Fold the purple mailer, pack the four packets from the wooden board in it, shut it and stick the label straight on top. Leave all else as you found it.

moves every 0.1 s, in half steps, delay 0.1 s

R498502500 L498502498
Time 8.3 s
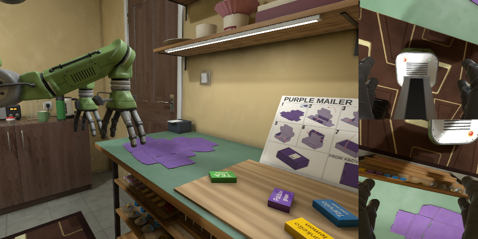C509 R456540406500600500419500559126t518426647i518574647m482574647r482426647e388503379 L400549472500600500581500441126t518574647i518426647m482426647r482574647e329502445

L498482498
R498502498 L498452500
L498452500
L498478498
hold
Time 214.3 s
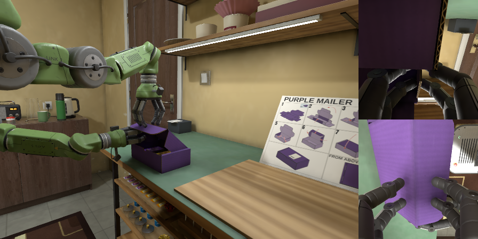C509 R472534443500600500423500436040t518472646i518528647m482528646r482472647e440491375 L462548461575495566434503575003t518510646i518492645m482491646r482509646e342532406

Lt500518500i500484501m500484500r500516500
Lt500516501i500484501m500484501r500516501
Lt500508501
hold
L498502498
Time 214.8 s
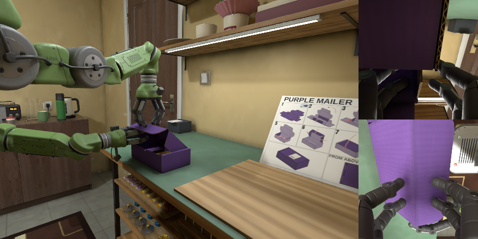C509 R472534443500600500423500436040t518472646i518528646m482528646r482472647e440491375 L462548461575495566434503575039t518529646i518473646m482473647r482527647e342532406

Rm500500501 L484502488
L466502476502502502500
L443498484502504502500
L424492505502504502500
L436494533495502511500
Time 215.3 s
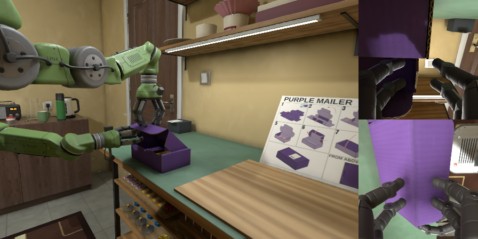C509 R472534443500600500423500436040t518472646i518528646m482528647r482472647e440490375 L453547458576495565435501576040t518528647i518472646m482472647r482528647e331528403

L468496557487500520500
L496494559483500521500
L515494548484502518500
Rm500500499 L520498542486502518500
L522498539484500518500
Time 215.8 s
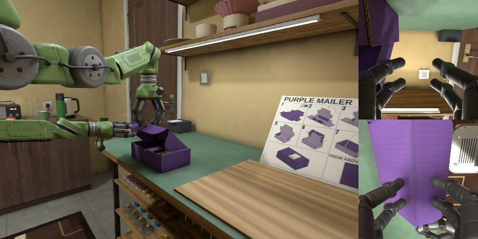C509 R472534443500600500423500436040t518472646i518528646m482528647r482472647e441490375 L448546472576516563436500577040t518528647i518472646m482472647r482528647e336522396

L524498539485500520500
L524494541483500523500e554444527
L528494543479500523500
L532498538475504522500
L531498532471508520500e558486538
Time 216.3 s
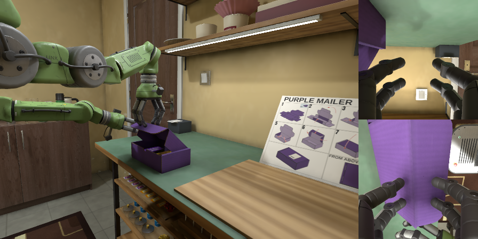C509 R472534443500600500423500436040t518472646i518528646m482528646r482472647e440490375 L455546484571540558436501577040t518528647i518472646m482472647r482528647e351509403

Ri500500501 L528498526468510519500e556490543
Rm500500501e500496502 L525500521468510519500e555482547
L525500517468508517500
L525504517468508517500
L525504519468508517500
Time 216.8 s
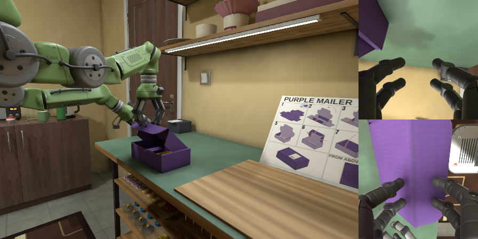C509 R472534443500600500423500436040t518472646i518528647m482528647r482472647e440491375 L462547490566566537441514580040t518528647i518472646m482472647r482528647e366505416

L525502519468510517500
L523502517468510517500
L526506513470510516500
Rm500500499 L529508506470508516500
L535510491470508516500
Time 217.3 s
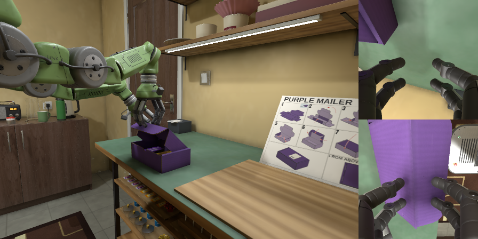C509 R472534443500600500423500436040t518472646i518528647m482528647r482472647e440491375 L469549494557582509445529578040t518528647i518472646m482472647r482528647e382497434

L541514478470508516500
Ri500500499 L549520461470508518500e569472549
L555526448470510518500
L559528443470510516500
L559526443470508516500
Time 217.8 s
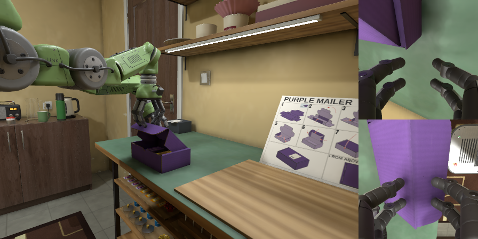C509 R472534443500600500423500436039t518472646i518528646m482528646r482472647e440491375 L482555485542588480446542572040t518528647i518472646m482472647r482528647e401489447

L549524443474506514500
Ri500500501 L535520447481506509500
Ri500500501m500500501 L514516458491504505500
L500512470
L494506485
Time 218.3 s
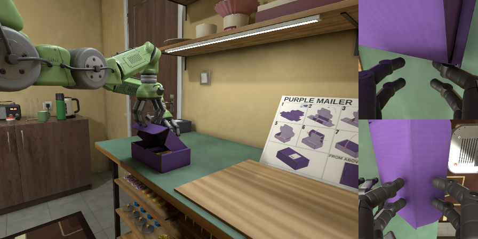C509 R472534443500600500423500436040t518472646i518528647m482529647r482472647e440491375 L492561471531587462445550567040t518528647i518472646m482472647r482528647e412484450

Rm500499500 L497502494
hold
hold
Lt500499500
Rm500499499
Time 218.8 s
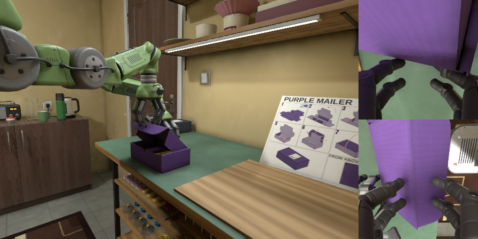C509 R472534443500600500423500436040t518472646i518528647m482529647r482472647e440491375 L491561470532587462445550567040t518528647i518472646m482472647r482528647e412484449

Le494546497
hold
hold
R500510498i500499499
R500520498 L497500496498498500500t500501500
R500524498503500495500
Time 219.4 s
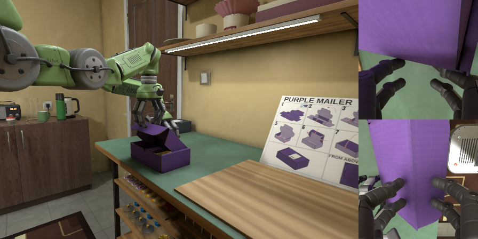C509 R472536443500600500423500436039t518472646i518528646m482527646r482472647e440492375 L491561470532587462444550566039t518528647i518472646m482472647r482528647e412484449

R500522498509500489500m500501501 L498502498500500500500
R500520498512500484500
R500522498514500484500i500500501
R500526500512500486500i500500501
R502526500511500488500
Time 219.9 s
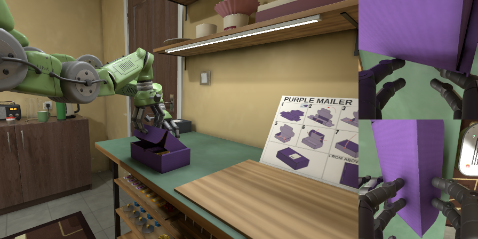C509 R473541444512599510424515437041t518472646i518529647m482530647r482472647e436501369 L491561470532587462444550566040t518528647i518472646m482472647r482528647e412484449

R502524502507500491500m500498500
R502522502507500491500
R500522500509500491500i500498500m500497500e489510479 Lt500499500
R497522496511500488500m500496500
R495520495512500486500i500497500
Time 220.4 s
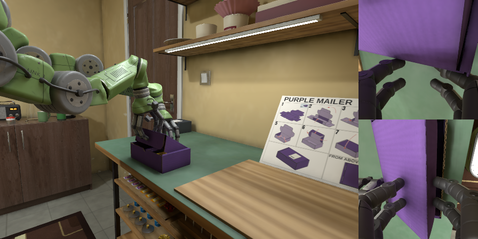C509 R473546444520597517426526438041t518472646i518530647m482530647r482472647e433506364 L491561470532587462444550566039t518528647i518472646m482472647r482528647e412484450

R493520495512500484500t500500501m500495500 Li500499501
R493520495512500486500
R493518493512500486500i500497499m500495499r500500499
R491518493514500484500i500497499m500495499 L499502496i500499500
R488518489514500484500i500497499m500495499r500501499
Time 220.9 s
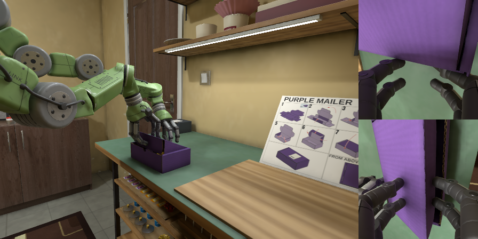C509 R472549443533591527431543442041t518471647i518528647m482528647r482471646e428513354 L491561470532587462444550566039t518528647i518472647m482472647r482528647e412484450

R486514488503500495500
R484508486493500507500t500502499r500502500
R489506491493500509500t500504499
Rr500502500
Rt500507498i500494499m500493499r500508499 Lt500501500
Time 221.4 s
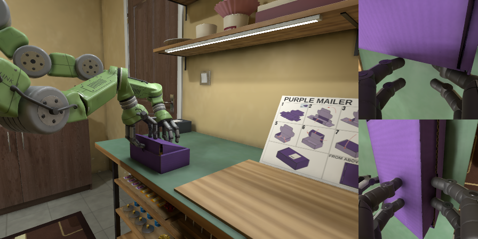C509 R469551440532591527430541442042t518469647i518527646m482527647r482469647e427513352 L491561470532587462444550566040t518527647i518472647m482472647r482528647e412484449

Rt500509498i500492498m500492498r500510498
R498504498498500502500t500508498
R498504498493500509500m500492498
R498504498488500514500r500507498
R500506498484500516500t500503500i500496500m500495499r500506499
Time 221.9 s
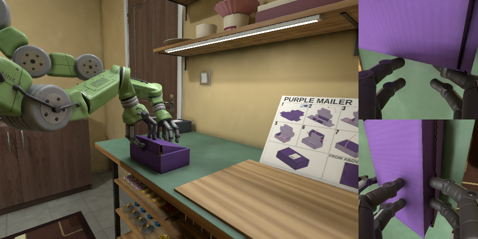C509 R469551440527594523428535440033t518474646i518523645m482524646r482472646e428511355 L491561469532587462444550566041t518528647i518472647m482472647r482528647e412484449

R500506498484500518500t500501500i500499500m500498499r500503499
R498508498484500518500t500499500i500501500m500500499r500502500
R497514496486500518500m500501500r500501500
R497516496490500514500i500502500m500502500r500503500
R497516496i500502501m500502501r500502500
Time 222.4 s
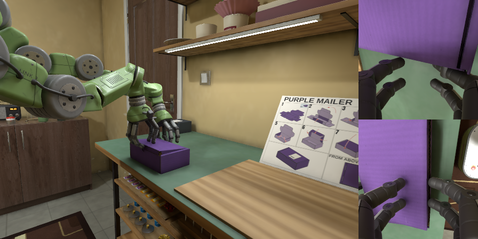C509 R468553440512599510424516437034t518474646i518524645m482524645r482471646e432507362 L491561470532587462444550566041t518528647i518472647m482472647r482528647e412484449

R497514496498500502500t500498501i500504501m500504501r500501501
R497514496
hold
hold
Ri500501500r500503500
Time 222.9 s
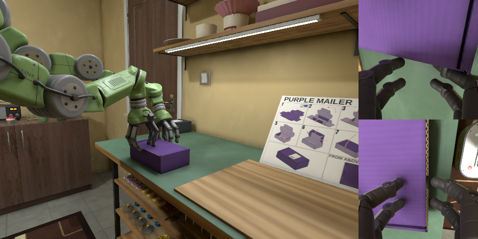C509 R468555439511599510424515437040t518472647i518527646m482527646r482471647e433507362 L491561470532587462444550566041t518528647i518472647m482472647r482528647e412484449

hold
Rt500498499i500503500m500504500r500500501 L498498502t500497500i500503500m500503500r500497500
R500494500t500492499i500509500m500509500r500493500e503494504 L499484522t500495500i500505500m500505500r500495500e504494514
R502482500t500491500i500510500m500510500r500490500 L500466544502496500500t500498500i500502500m500502500r500498500
R502468502 L489450552510482503500t500492498i500512497m500512497r500488497
R502458502r500496499 L474442548517468506500t500498500i500502500m500502500r500498500
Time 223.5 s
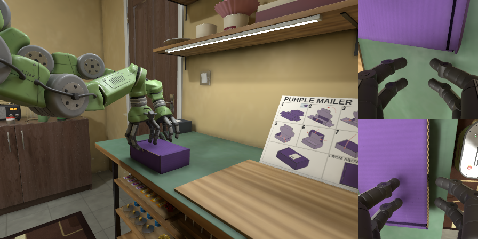C509 R468552440511599510424514436058t518463647i518537646m482537646r482463647e433506363 L491554478533588466440547564030t518523646i518477646m482477646r482523646e411482451

R502450498r500499500 L463440537523458509500t500493498i500510497m500510497r500490497
R503448490498500500500 L458440534525452509500t500502501i500497501m500496501r500504501
R515460476496500503500 L457448542521448503500i500496501m500496501
R529474464 L461460556514446496500
R536490457497500505500 L466476573506446487500
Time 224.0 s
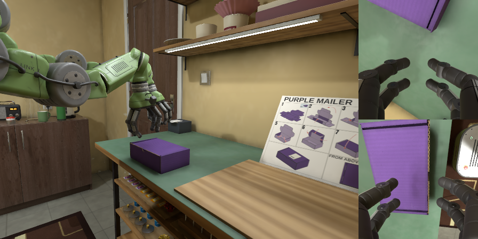C509 R472540435510599508424513436060t518462647i518538646m482538646r482462647e435500363 L480539492538592500414535538028t518522646i518478646m482478646r482522646e397482442

R536498455495500505500 L468488587501448478500
R536502455495498505500 L469494593498450472500
R536502453497498505500 L469494593498450470500
R536500451497500505500 L468494591498450470500
R536500451495500505500 L470494589500452470500
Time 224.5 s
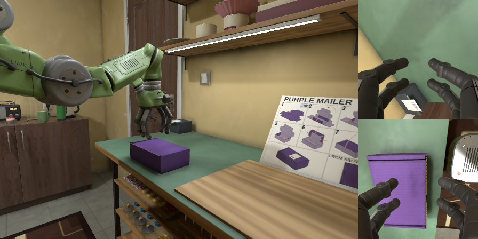C509 R482539423505600505424507435060t518462647i518538646m482538646r482462647e438499358 L472536518555581521418557495029t518523647i518477647m482477646r482523647e388486445

R536502453495500505500 L470494591500450470500
R536502453495500505500 L472494593498450470500
R536500453 L472494593498450470500
R534502455496500503500 L473496584500454472500
R520500471496500503500 L483498551502470484500
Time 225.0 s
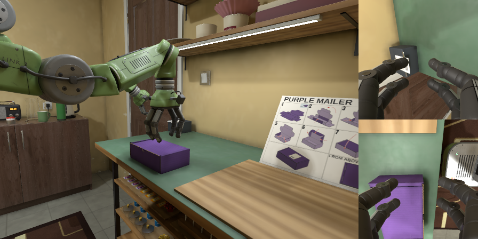C509 R492539410500600501424501435060t518462647i518538646m482538646r482462647e441498354 L465534544560566545447575461029t518523647i518477647m482477646r482523647e385490451

R507500489 L494500515
hold
hold
hold
L500500498
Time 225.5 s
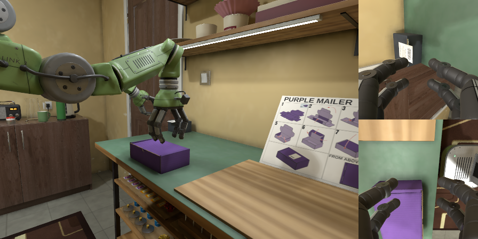C509 R493539409500600500424500435060t518462647i518538646m482538646r482462647e441498354 L464534546559564549450576459029t518523647i518477647m482477646r482523647e385490451

B503502500
B513506499
B525511497
B533514496
L505512509498500500500 B534514496
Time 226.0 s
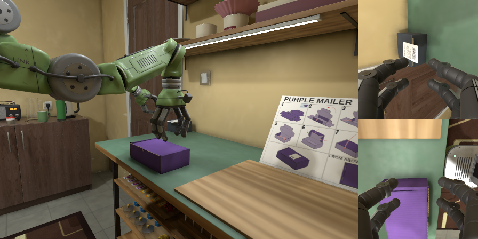C509 R497538416500600501423501436060t518462647i518538646m482538646r482462647e446498363 L470533554559564549450577460029t518523647i518477647m482477646r482523647e391490460

B528512497
B516507498
hold
hold
hold
